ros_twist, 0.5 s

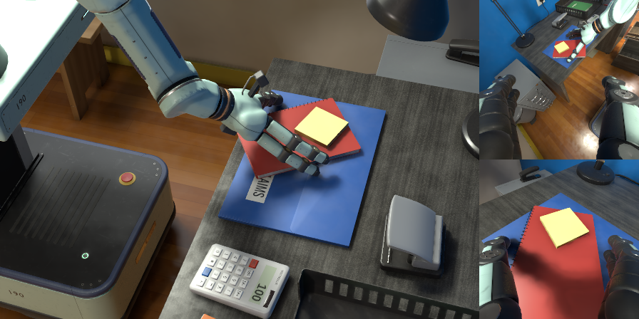R 700 -49 29, 64 44 -63, 62 -78 7, 152, tips 0 -101 171, 15 99 173, -15 99 173. L 462 233 283, 60 -46 -66, -70 -70 -14, 152, tips 0 92 177, 15 -91 178, -15 -91 178. Camera 947 -1018 1073, -24 62 -75, 95 31 -4

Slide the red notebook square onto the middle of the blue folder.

right_twist: {linear: {x: 0.001, y: -0.001, z: -0.006}, angular: {x: 0.00, y: 0.00, z: 0.00}}
right_gripper: {position: 0.152}
right_thumb: {thumb_x: 0.000, thumb_y: 0.006, thumb_z: 0.003}
right_index: {index_x: 0.000, index_y: -0.005, index_z: 0.002}
right_middle: {middle_x: 0.000, middle_y: -0.005, middle_z: 0.002}
left_twist: {linear: {x: 0.000, y: 0.000, z: 0.000}, angular: {x: 0.00, y: 0.00, z: 0.00}}
left_gripper: {position: 0.152}
left_thumb: {thumb_x: 0.000, thumb_y: 0.000, thumb_z: 0.000}
left_index: {index_x: 0.000, index_y: 0.000, index_z: 0.000}
left_middle: {middle_x: 0.000, middle_y: 0.000, middle_z: 0.000}
